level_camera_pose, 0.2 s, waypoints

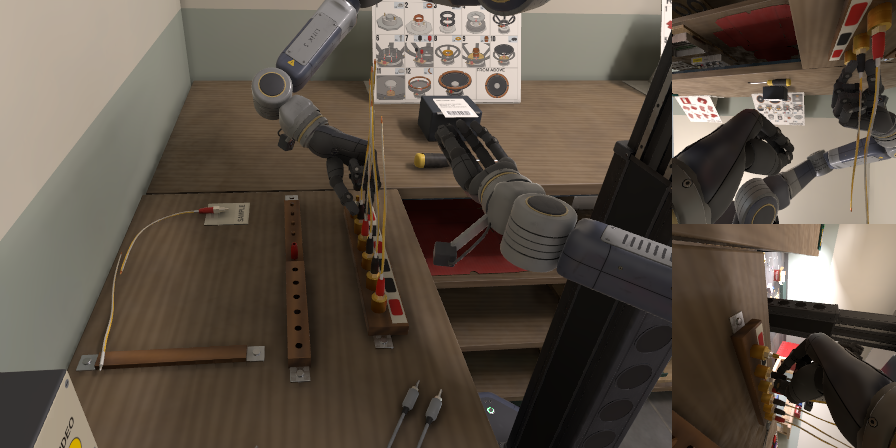R 54 429 694, 21 62 -76, 96 0 27, 0, tips 14 35 124, 17 56 126, 6 44 69, -10 40 61, -21 39 56. L 168 297 681, -46 -46 76, -39 -66 -64, 0, tips 15 -41 123, 22 -51 126, 4 -50 125, -12 -51 122, -27 -53 109. Base. Camera 493, 2 56 83, 100 -3 0
R513607423521562424596500527000t500500500i500500500m500500500r500500500l500500500 L542574420454454576461434436000t500500500i500500500m500500500r500500500l500500500 B500500500

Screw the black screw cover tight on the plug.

R514607423486562423599500483000t502509498i501491497m500500498r500500498l500500499 Lt500498499i499503499m500501500
